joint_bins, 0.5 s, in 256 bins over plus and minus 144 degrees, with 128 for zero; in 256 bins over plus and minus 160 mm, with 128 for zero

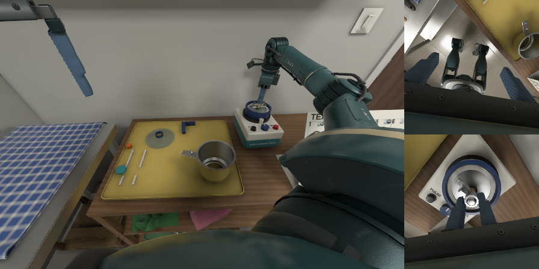R joints 76 70 -58 55 -105 102 134, 447 -623 980, 1 0 -100, 47 -88 0, 23. L joints 141 19 -100 91 138 -97 71, 351 33 1225, 0 0 -100, 0 -100 0, 110. Torso joints 376. Base. Head -35 42. Camera 98 -48 1311, 61 -43 -67, -57 -82 0

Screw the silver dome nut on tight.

129 128 127 127 128 128 95 89 128 128 128 128 128 128 128 255 128 128 128 128 128 128
